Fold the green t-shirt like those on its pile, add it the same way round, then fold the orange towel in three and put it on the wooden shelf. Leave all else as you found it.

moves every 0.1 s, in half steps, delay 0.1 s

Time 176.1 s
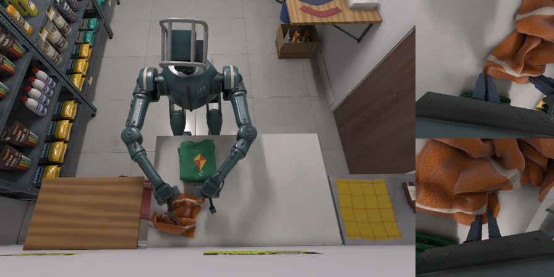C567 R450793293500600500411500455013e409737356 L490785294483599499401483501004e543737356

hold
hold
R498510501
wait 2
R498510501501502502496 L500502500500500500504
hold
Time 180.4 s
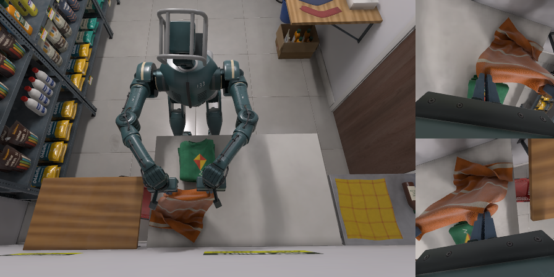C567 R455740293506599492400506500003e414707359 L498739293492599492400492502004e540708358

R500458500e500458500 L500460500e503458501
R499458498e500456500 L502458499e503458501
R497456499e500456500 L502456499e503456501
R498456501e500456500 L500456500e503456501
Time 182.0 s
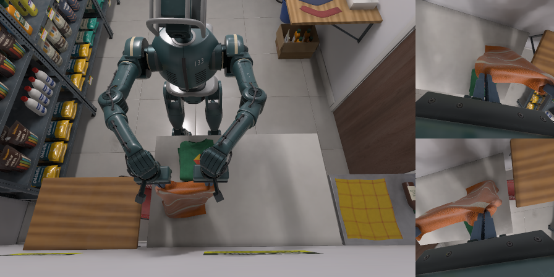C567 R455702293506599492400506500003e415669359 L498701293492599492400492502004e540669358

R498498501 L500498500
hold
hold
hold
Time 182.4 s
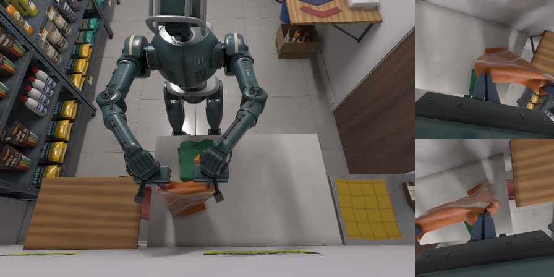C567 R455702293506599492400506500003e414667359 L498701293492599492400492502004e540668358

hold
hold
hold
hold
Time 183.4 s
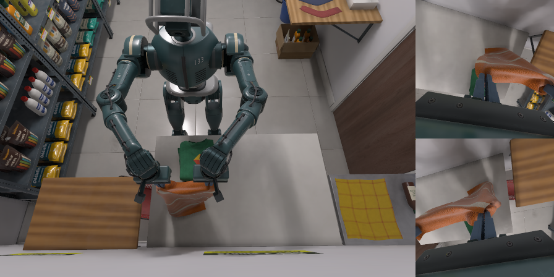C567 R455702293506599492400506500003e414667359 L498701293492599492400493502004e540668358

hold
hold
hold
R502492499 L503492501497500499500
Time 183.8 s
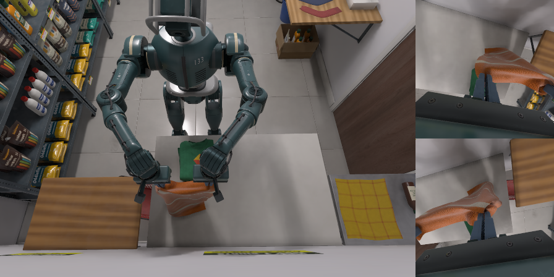C567 R455702293506599492400506500003e414667359 L498701293492599492400493502004e540668358

R504482500498500501500 L504482500
R507472501496502500500 L509472500496500500500
R509464500493502499500 L510466501495500499500
R512456500493500499500 L512458500493498499500
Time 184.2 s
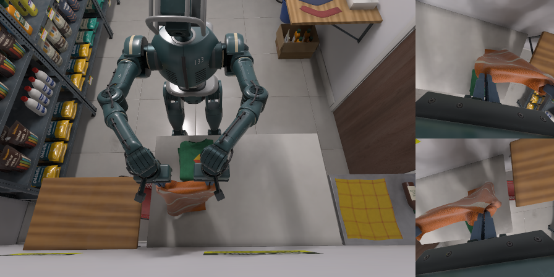C567 R456698293506599490400506500003e415666359 L499697293492599490400492502004e541666359

R514450501494500501500 L512452500493498499500
R514448501494500501500 L513450502492500498500
R513450499493500499500 L513450502492500498500
R513454499493500499500 L512456500493500499500
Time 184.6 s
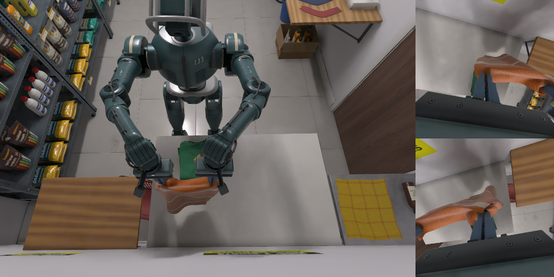C567 R459688293506599485400506500003e420661361 L501687293493599484400493502004e542661361

R512460500493500499500 L509462500494500501500
R509470500 L509472500496500500500
R504480500496500500500 L505480501497500499500
R502490499 L503490501497500499500
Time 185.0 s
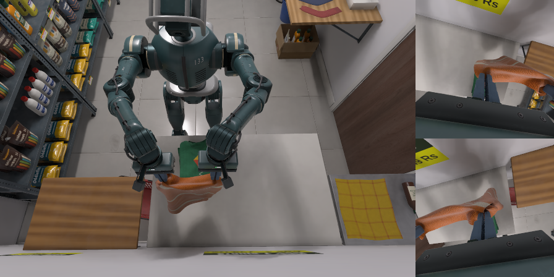C567 R462679293507598481400507499003e425657363 L503679293493598480400493502004e542658362

hold
hold
R500500500
hold
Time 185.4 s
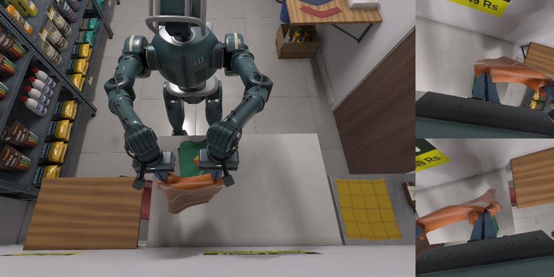C567 R462678293507598479400507499003e425656363 L504677293493597479400493502004e542657363

hold
hold
hold
hold
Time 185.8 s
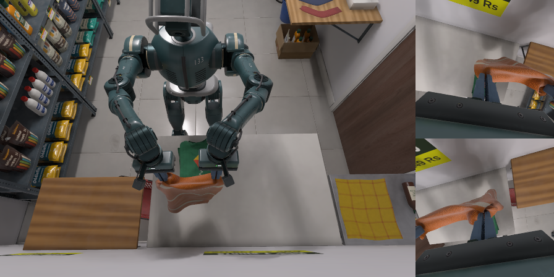C567 R462678293507598479400507499003e425656363 L504677293493597479400493502004e542657363

hold
hold
hold
hold
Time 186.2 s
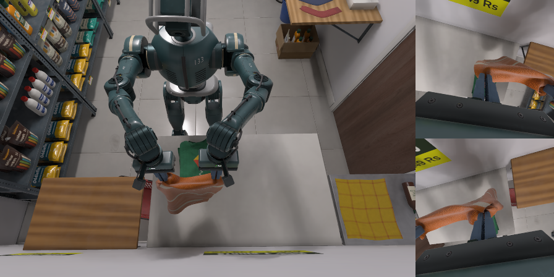C567 R462678293507598479400507499003e425656363 L504678293493597479400493502004e542657363

hold
hold
L500500500
hold
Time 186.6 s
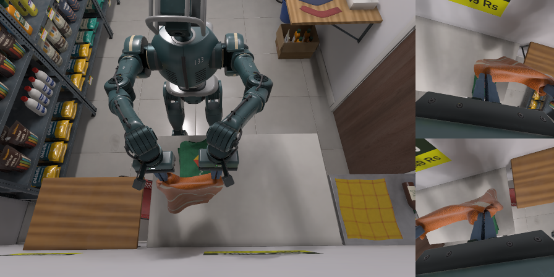C567 R462678293507598479400507499003e425656363 L504678293493597479400493502004e542657363

hold
hold
hold
hold
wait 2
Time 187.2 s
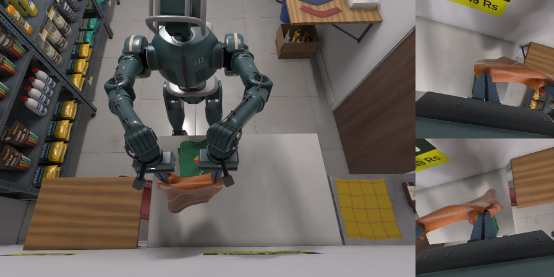C567 R462678293507598479400507499003e425656363 L504678293493597479400493502004e542657363

hold
hold
hold
hold
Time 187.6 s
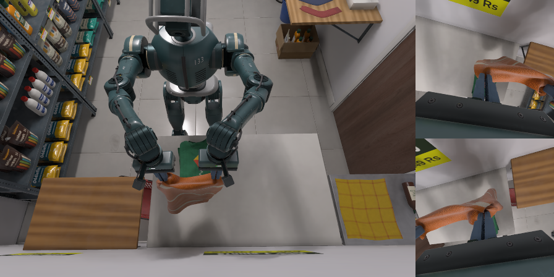C567 R462678293507598479400507499003e425656363 L504678293493597479400493502004e542657363

hold
hold
hold
hold
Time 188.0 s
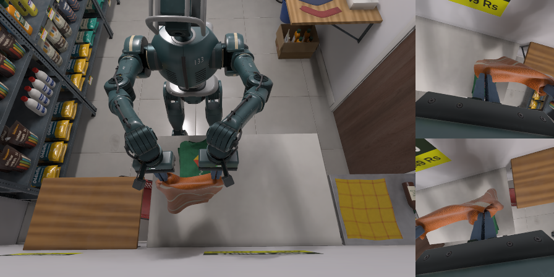C567 R462678293507598479400507499003e425656363 L504678293493597479400493502004e542657363

hold
hold
hold
hold
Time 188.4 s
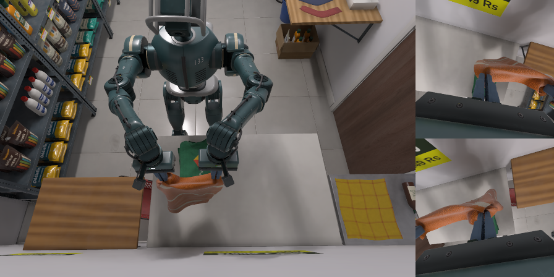C567 R462678293507598479400507499003e425656363 L504678293493597479400493502004e542657363

hold
hold
hold
hold
hold
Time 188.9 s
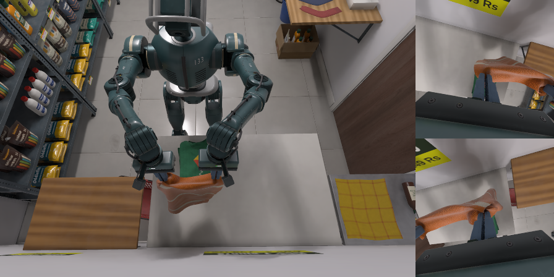C567 R462678293507598479400507499003e425656363 L504678293493597479400493502004e542657363

hold
hold
B499503500
B499507500
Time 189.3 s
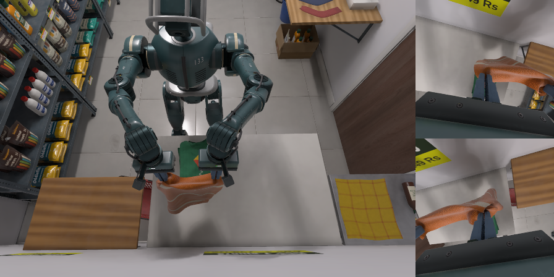C567 R462678293507598479400507499003e425656363 L504678293493597479400493502004e542657363

B500512500
B500516500
B500521500
B500524500
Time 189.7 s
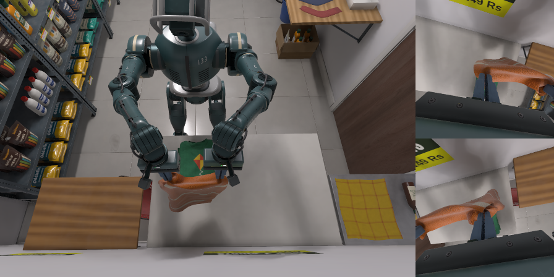C567 R467678293507598479400507499003e430656364 L508678293493597479400493502004e547657363

B500528500
B500531500
B500533499
B500534499
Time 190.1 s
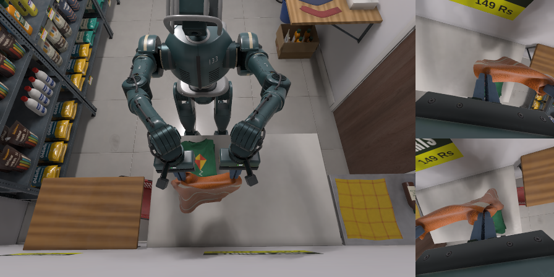C567 R479678293507598479400507499003e442656364 L520678293493597479400493502004e559657363

B500536500
B500536500
B500536500
B500535500
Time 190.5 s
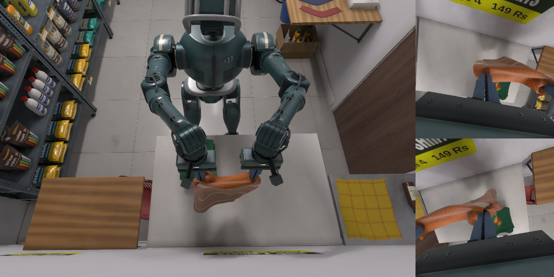C567 R495678293507598479400507499003e458656364 L536678293493597479400493502004e575657362

B500534500
B500532499
B500529499
B500526500
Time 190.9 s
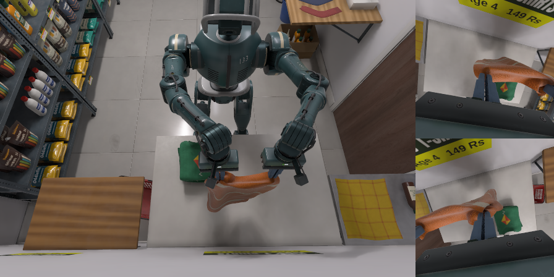C567 R510678293507598479400507499003e473656364 L551678293493597479400493502004e590657362

B500522500
B500518500
B500513500
B500509500
